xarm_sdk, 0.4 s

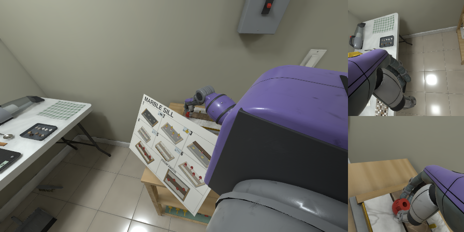R 440 -565 57, 0 0 -100, 90 -43 0, 20, tips 14 29 124, 24 64 126, 6 63 125, -10 41 59. L 559 292 503, -37 21 -91, -79 44 42, 30, tips 15 -24 125, 23 -69 125, 6 -69 125, -10 -40 66. Base. Head -49 41. Camera 123 -63 547, 50 -56 -66, -75 -66 0
right.set_servo_cartesian([439.6, -565.1, 57.5, 180.0, 0.2, 64.2])
right.set_gripper_position(178)
right.move_thumb(14.1, 28.5, 124.4)
right.move_index(23.7, 64.3, 125.5)
right.move_middle(6.3, 63.0, 124.6)
right.move_ring(-9.8, 40.8, 59.1)
left.set_servo_cartesian([558.8, 292.5, 503.1, 155.1, 0.1, -119.1])
left.set_gripper_position(263)
left.move_thumb(15.2, -24.4, 124.6)
left.move_index(23.4, -69.1, 124.9)
left.move_middle(5.9, -69.2, 125.2)
left.move_ring(-10.1, -40.2, 65.8)
base.move(0.0, 0.0, 0.0)
head.move(-48.6, 41.3)

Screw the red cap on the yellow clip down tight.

right.set_servo_cartesian([439.3, -564.9, 57.5, 180.4, 0.2, 105.5])
right.set_gripper_position(300)
right.move_thumb(14.1, 22.2, 124.3)
right.move_index(23.8, 71.9, 125.6)
right.move_middle(6.3, 71.4, 124.7)
right.move_ring(-9.8, 39.8, 63.2)
left.set_servo_cartesian([558.7, 292.4, 503.1, 155.1, 0.1, -119.1])
left.move_thumb(15.4, -24.1, 124.7)
left.move_middle(5.9, -69.4, 125.8)
left.move_ring(-10.1, -40.2, 65.9)
base.move(-0.1, 0.0, 0.0)
head.move(-48.4, 41.3)
